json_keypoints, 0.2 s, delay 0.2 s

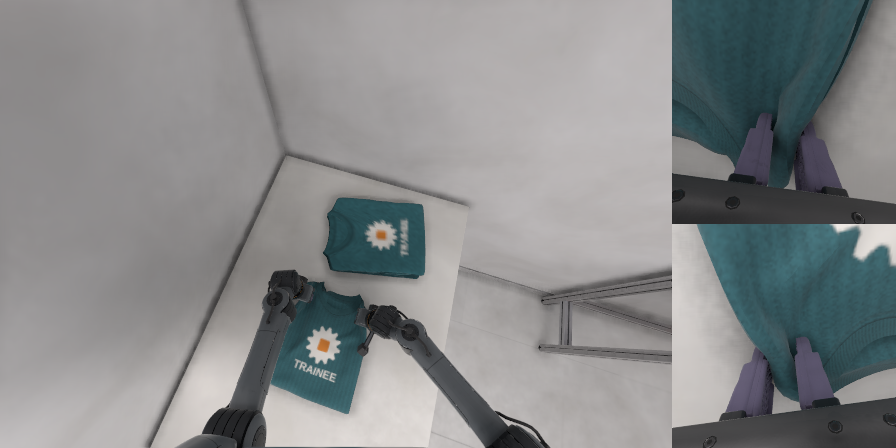R 256 -90 18, 6 20 -98, 30 93 21, 24. L 334 105 17, -5 -17 -98, 30 94 -18, 24. Base. Head 0 69. Camera 216 0 1006, 36 0 -93, 0 -100 0
{"right": {"points": [248.0, -114.1, 135.3, 249.0, -110.9, 13.3, 262.4, -69.6, 22.6]}, "left": {"points": [340.5, 125.5, 135.4, 340.6, 125.4, 13.4, 327.2, 84.0, 21.4]}, "base": [0.0, 0.0, 0.000], "head": [0.001, 1.200]}

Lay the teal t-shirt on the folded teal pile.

{"right": {"points": [245.0, -116.8, 131.8, 249.4, -105.0, 11.0, 260.5, -70.5, 20.6]}, "left": {"points": [339.9, 127.7, 131.2, 337.0, 119.2, 10.1, 325.7, 84.3, 18.6]}, "base": [-0.2, 0.1, 0.000]}
